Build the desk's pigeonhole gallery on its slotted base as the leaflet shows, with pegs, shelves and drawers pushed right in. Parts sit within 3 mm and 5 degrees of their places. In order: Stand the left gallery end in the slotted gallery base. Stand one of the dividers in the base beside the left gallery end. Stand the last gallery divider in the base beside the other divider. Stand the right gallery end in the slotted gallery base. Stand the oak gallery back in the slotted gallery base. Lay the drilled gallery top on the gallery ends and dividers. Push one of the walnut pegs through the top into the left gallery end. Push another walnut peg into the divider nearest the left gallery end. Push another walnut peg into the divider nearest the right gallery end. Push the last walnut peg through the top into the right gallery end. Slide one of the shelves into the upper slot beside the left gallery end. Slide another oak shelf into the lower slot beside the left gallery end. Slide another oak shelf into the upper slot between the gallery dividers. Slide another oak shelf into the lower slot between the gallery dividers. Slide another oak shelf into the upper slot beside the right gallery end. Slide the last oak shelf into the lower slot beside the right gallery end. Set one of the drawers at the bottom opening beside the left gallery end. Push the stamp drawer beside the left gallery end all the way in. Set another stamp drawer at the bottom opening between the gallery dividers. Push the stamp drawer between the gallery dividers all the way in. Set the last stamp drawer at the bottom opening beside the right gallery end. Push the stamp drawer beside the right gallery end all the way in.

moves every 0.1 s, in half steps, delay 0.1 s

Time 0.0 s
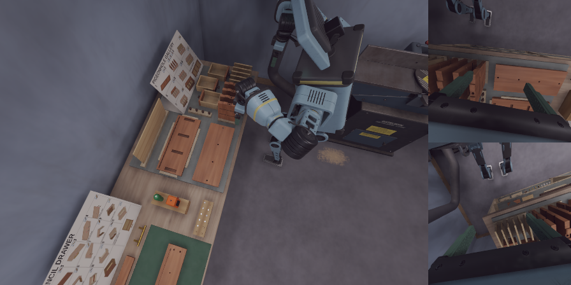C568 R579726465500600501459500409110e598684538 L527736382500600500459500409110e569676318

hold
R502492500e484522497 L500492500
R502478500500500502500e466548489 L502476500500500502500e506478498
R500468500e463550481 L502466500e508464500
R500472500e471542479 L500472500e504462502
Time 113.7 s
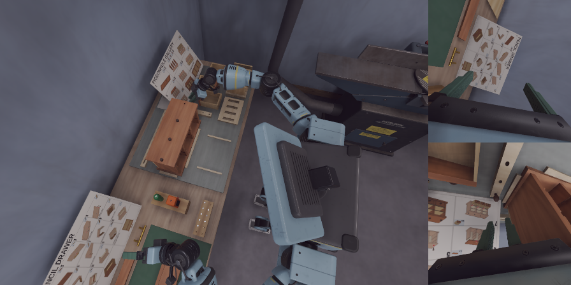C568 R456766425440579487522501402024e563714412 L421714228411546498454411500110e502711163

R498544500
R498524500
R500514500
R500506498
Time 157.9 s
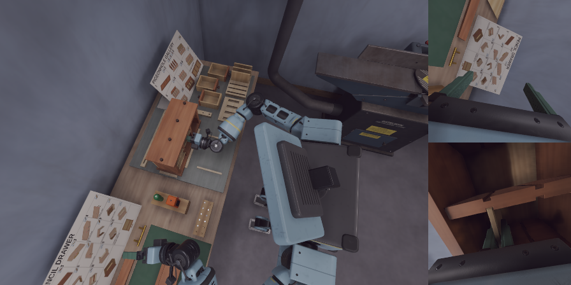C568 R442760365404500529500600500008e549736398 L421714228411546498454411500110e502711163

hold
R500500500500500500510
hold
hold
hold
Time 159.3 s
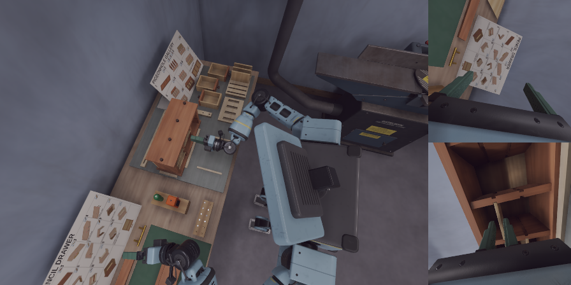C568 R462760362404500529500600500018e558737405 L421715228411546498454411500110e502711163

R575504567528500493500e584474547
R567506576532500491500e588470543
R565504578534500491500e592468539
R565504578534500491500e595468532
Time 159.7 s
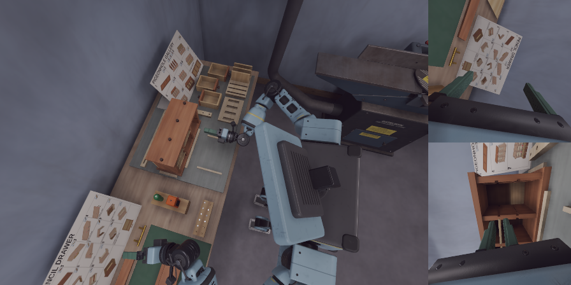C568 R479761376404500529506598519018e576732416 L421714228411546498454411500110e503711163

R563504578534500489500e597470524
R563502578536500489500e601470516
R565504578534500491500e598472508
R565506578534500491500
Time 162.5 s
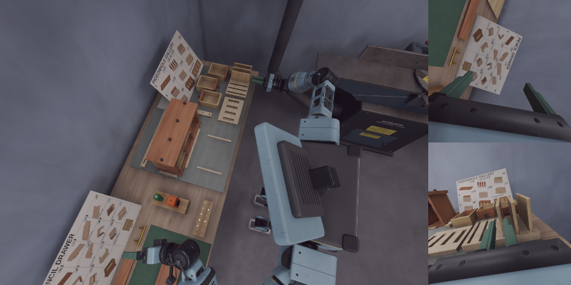C568 R554777472404500528528500596018e632715416 L421714228411546498454411500110e502711163

R484516509500502500500
R466520513
R451518518
R443512518
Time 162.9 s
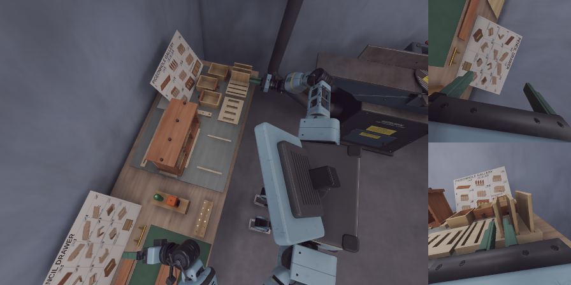C568 R549780474404500529529500596018e627717418 L421714228411546498454411500110e502711163

R443504518
R456500514
R472500509
R486500505
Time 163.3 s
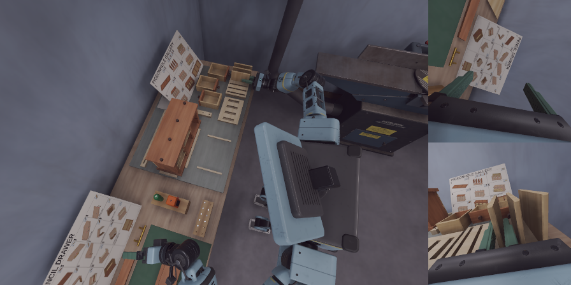C568 R538781477404500529529500596018e619722420 L421714228411546498454411500110e502711163

hold
hold
R502500500500500498483
hold
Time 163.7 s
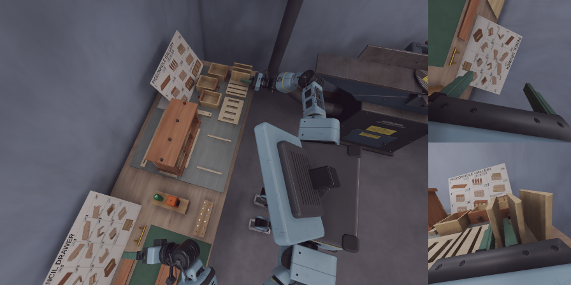C568 R537781478404500529529500596018e618722420 L421714228411546498454411500110e502711163

hold
hold
R500498500
R500488500
R500474500
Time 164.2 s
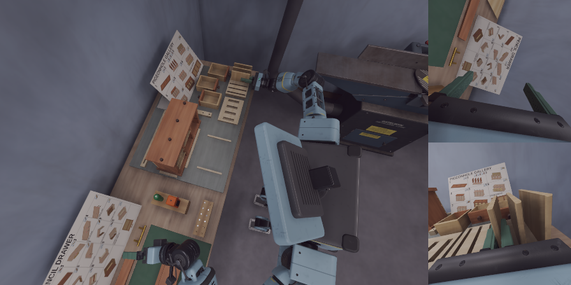C568 R537780478404501529529500596008e619721420 L421714228411546498454411500110e502711163

R500454500
R498442494498500502500
R487446472490500504500
R474458447480500507500
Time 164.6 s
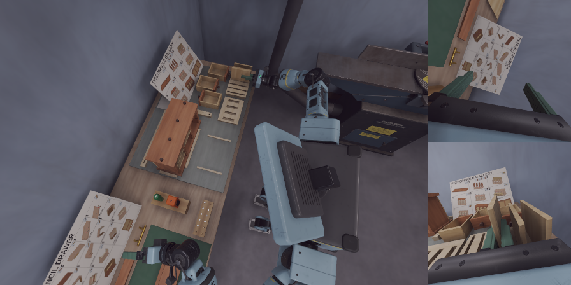C568 R537772477404501530530500596008e625717419 L421714228411546498454411500110e502711163

R463478425472500509500
R457496412466500511500
R454504406464500511500
R454506404464498511500
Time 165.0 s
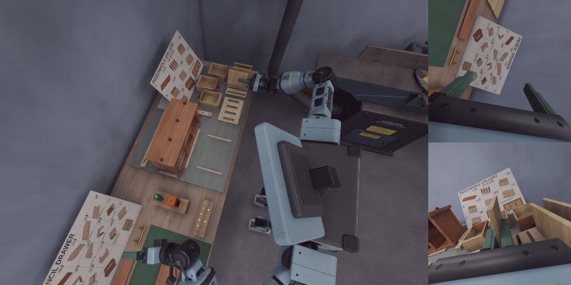C568 R529766462405500530529521593008e631714417 L421714228411546498454411500110e502711163

R454506404464498511500
R452506404464500511500
R452504406464500511500
R454504406464498511500
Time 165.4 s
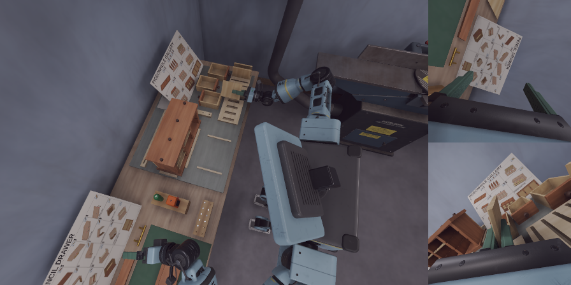C568 R519768441405500530526548583008e628715418 L421714228411546498454411500110e502711163

R454504406466498509500
R454506404466500509500
R454506404464500511500
R452504404464500511500e426524509
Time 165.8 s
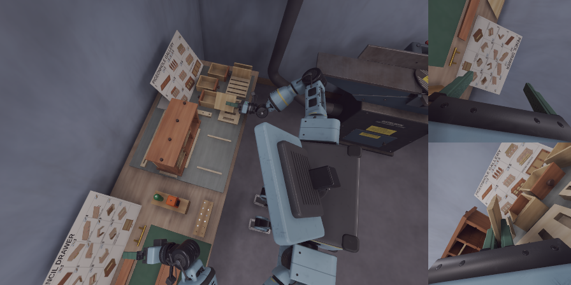C568 R509769419404501529521571567008e619720420 L421714228411546498454411500110e502711163

R452504404464500511500
R452502406464500511500
R454508406464500509500
R454506404464500511500e407538485
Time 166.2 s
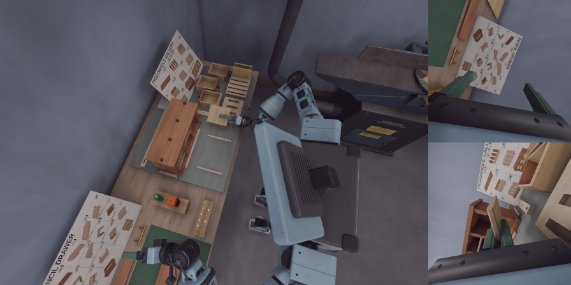C568 R498770398404500529514588545008e602726421 L421714228411546498454411500110e502711163

R454504404464500511500e403540478
R454504406464500511500e407544470
R454506406466500509500e412548461
R453506410468500509500e416546455
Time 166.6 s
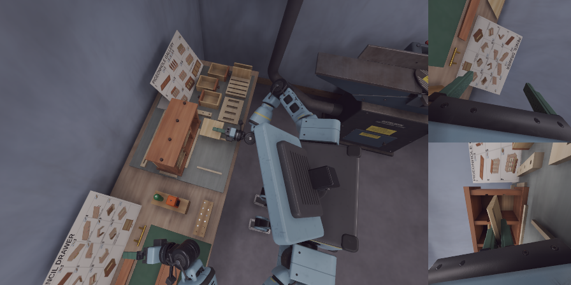C568 R488771377404500529506598519008e581735416 L421715228411546498454411500110e502711163

R455512420476500507500e426542453
R460514435486500505500e440534454
R468514455e459524466
R479512473e473516477
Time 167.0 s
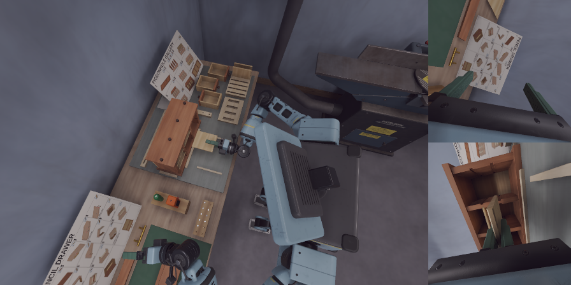C568 R478773359405501530501600501008e565744406 L421714228411546498454411500110e502711163

R489508484e486508489
R494502492
hold
hold
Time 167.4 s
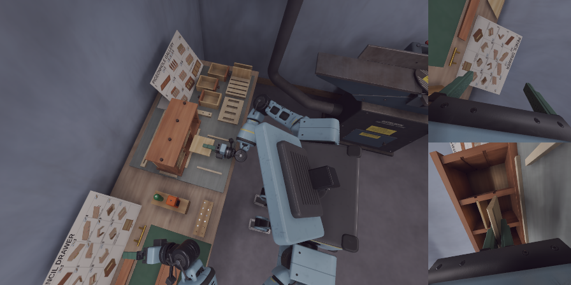C568 R475775355404501530501600501008e561747403 L421714228411546498454411500110e502711163

hold
R492498500500498502500
R482498501
R480498503
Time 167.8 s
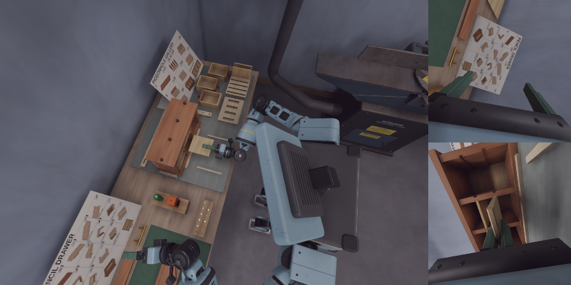C568 R473775355404500529500600501008e560747403 L421714228411546498454411500110e502711163

R482498505
R486498505
R488498504
hold
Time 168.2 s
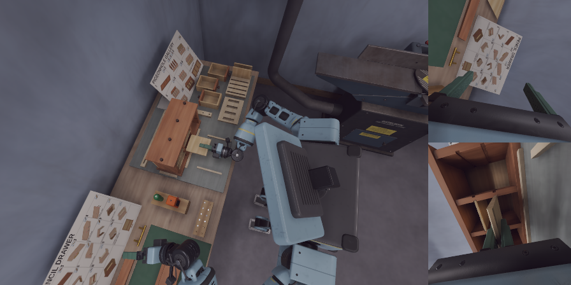C568 R470774356404500529500600501008e559746402 L421714228411546498454411500110e502711163

hold
R500500500500500502500
hold
hold
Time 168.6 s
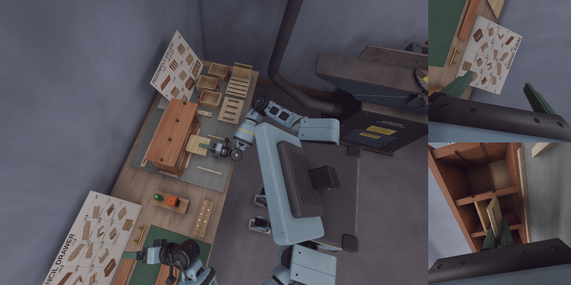C568 R469774356404499529500600501008e559746402 L421714228411546498454411500110e502711163

R490500502
R480500507
R466500511e486490495
R454500514e480488491
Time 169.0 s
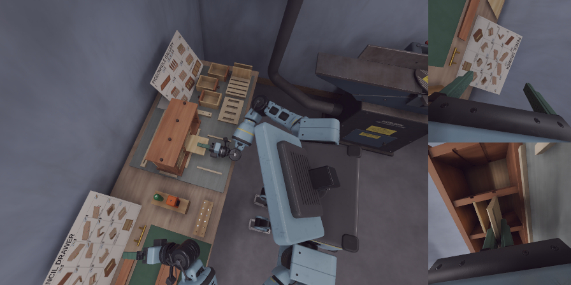C568 R466775357404499529499600501008e558746401 L421714228411546498454411500110e502711163

R449500516
R447500516
R449500516
R449500516
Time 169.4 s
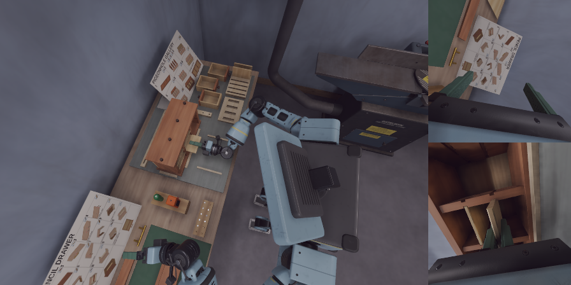C568 R454775361404499529499600501008e554745399 L421714228411546498454411500110e502711163

R452500514e479492487
R458500512e479492487
R468500509e486496491
R480500507e492498494
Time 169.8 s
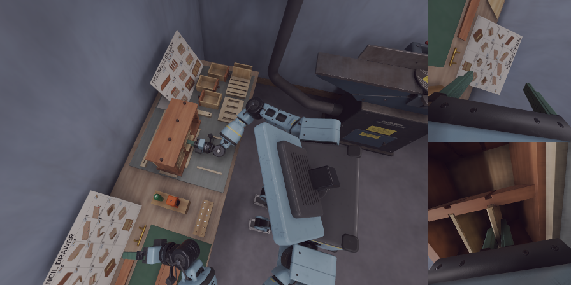C568 R444775364404499529499600501008e549744396 L421714228411546498454411500110e502711163

R488500504
R492500502
hold
hold
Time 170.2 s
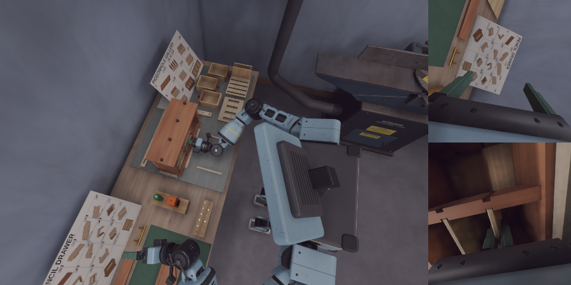C568 R442775365404499529500600501008e548743395 L421714228411546498454411500110e502711163

R500500500498500500510
hold
hold
hold
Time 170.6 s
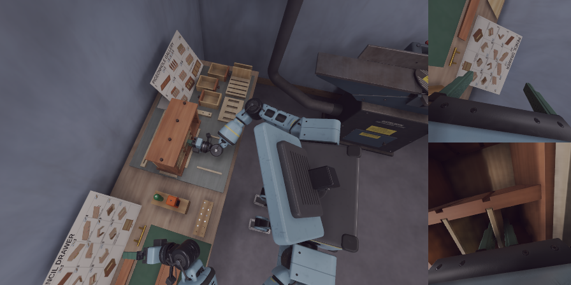C568 R442775365404500529500600500018e548743395 L421714228411546498454411500110e502711163

R502500500
R512500498
R526500493
R549500484
R571498481e529502523
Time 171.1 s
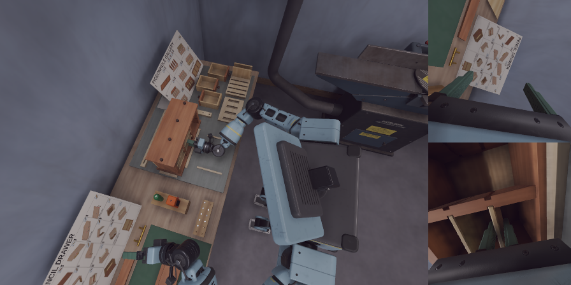C568 R448775363404500529500600500018e551744397 L421714228411546498454411500110e502711163

R586488489502500500500e539494535
R592476507e552486544
R591476531510500498500e564478552
R584478553520500495500e574468555
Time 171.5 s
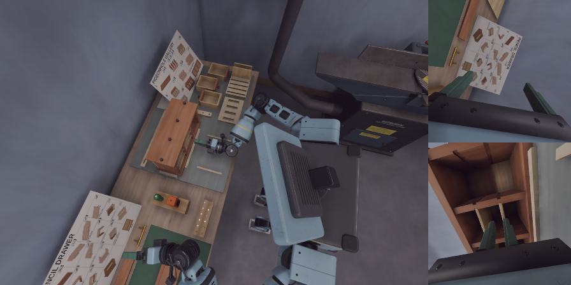C568 R465771363404500529500600501018e558743403 L421714228411546498454411500110e502711163

R575486571526500493500e580464553
R567492582532500491500e586462549
R565498586534500491500e590462541
R565496586534500491500e593462532
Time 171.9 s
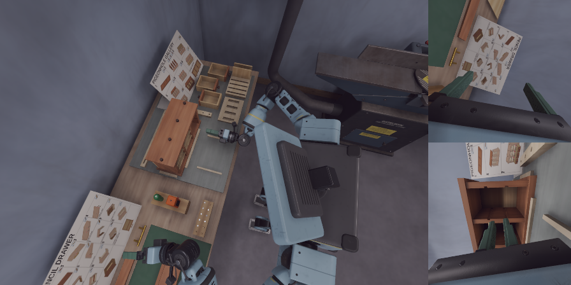C568 R482769379404500529507597522018e576735415 L421715228411546498454411500110e502711163

R567496584534500491500e597462526
R567498584536500491500e597464518
R565498584536500491500
R565498584534500491500
